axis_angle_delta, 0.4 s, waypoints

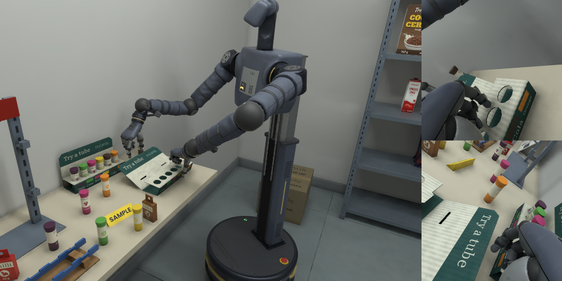R 609 -156 888, -4 6 -100, 81 58 0, 44, tips 15 5 125, 15 85 125, 7 43 74, -10 40 66, -21 39 60. L 445 -9 847, 13 -25 -96, 4 97 -25, 53, tips 15 -1 124, 15 -93 125, 6 -44 74, -10 -41 66, -21 -39 60. Base. Camera 888 1129 1502, -43 -82 -39, -89 45 4

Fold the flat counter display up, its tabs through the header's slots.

right position: -0.6 0.3 -2.7; rotation: 0.75 0.65 0.11 0.5; gripper: 3.5; thumb: 0.0 0.7 0.0; index: 0.0 -0.4 0.0; middle: 0.0 0.0 0.0; ring: 0.0 0.1 0.0; little: 0.0 0.0 0.0
left position: 0.7 0.0 0.1; rotation: 0.01 0.05 -1.00 9.1; gripper: 5.3; thumb: 0.0 0.0 0.0; index: 0.0 0.1 0.1; middle: 0.0 0.1 0.0; ring: 0.0 0.0 -0.1; little: 0.0 0.0 -0.1
base: 0.0 0.0 0.0
